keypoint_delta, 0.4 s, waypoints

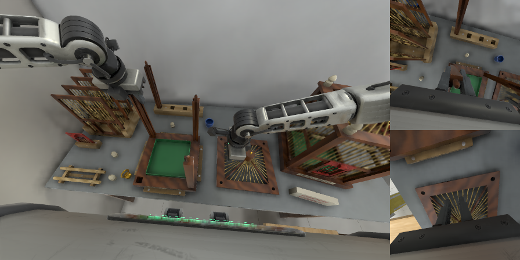R 136 483 214, 0 100 0, 9 0 100, 20. L -195 299 337, 3 94 34, 100 0 -8, 22. Base. Head 4 55. Camera 549, 0 82 58, 100 0 0

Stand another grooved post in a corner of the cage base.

R500500500 L500510500490500501510500499 B500500500
